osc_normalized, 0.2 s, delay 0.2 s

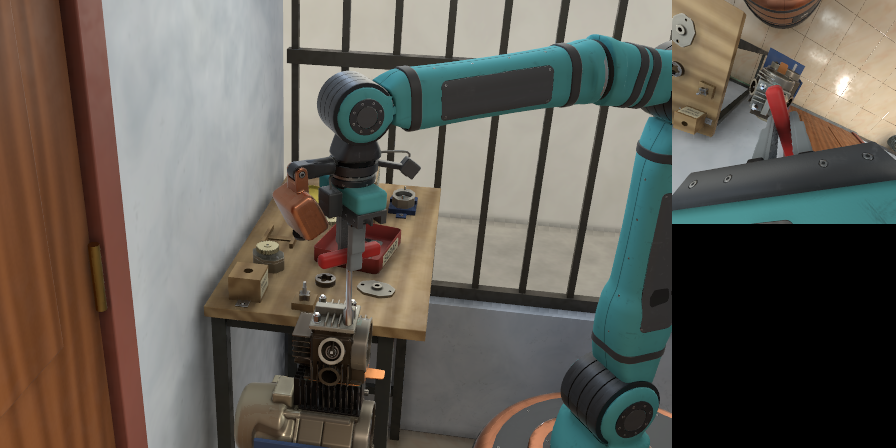R 565 182 213, 0 0 -100, -50 87 0, 18. Base. Camera 590 1138 712, 0 -91 -42, -100 -1 3

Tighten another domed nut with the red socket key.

[0.002, -0.001, 0.000, -0.010, 0.007, -0.648, 1.00, 0.000, 0.000, 0.000]
